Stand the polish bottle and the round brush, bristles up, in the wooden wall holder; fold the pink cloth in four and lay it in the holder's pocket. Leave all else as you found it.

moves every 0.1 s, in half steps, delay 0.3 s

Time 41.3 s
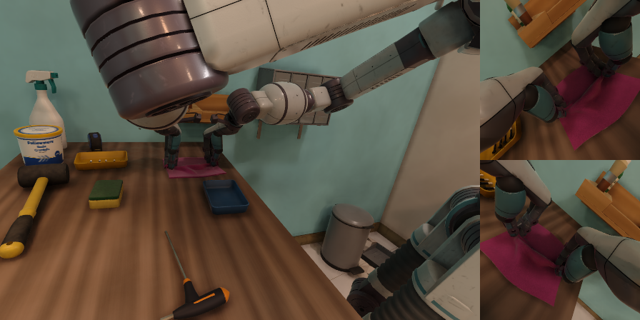C521 R486582461500600500442500581000t522551651i528571654m506567652e598516503 L452583449500600500516500401000t522455654i530436655m506438653e480497317

R503486499 L502492494
R502466494 L503472491
R504448489 L505450487
R508436477e488480509 L508434477
R513434469e485480505 L514434467
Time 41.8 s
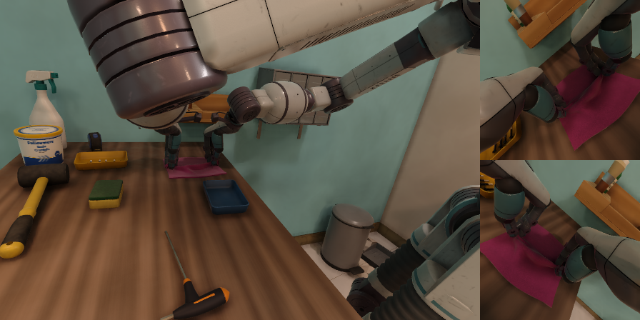C521 R486579461500600499442500581000t522551651i528571654m506567652e598516504 L452581448500600500516500401000t522455654i530436655m506438653e480497315

R516434459e483484500 L516436459
R518438453e480490495 L518440455
R518448453e479494493 L518448453
R516456459e479496493 L516456459
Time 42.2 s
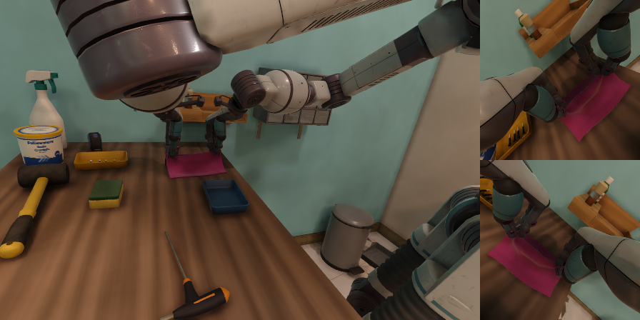C521 R488565455499600500442500581000t522551651i528571654m506567652e596512505 L455567442499600500516500401000t522455654i530436655m506438653e479490306

R510466472 L512466470
R506480483 L508480484
R503494492 L503494492
hold
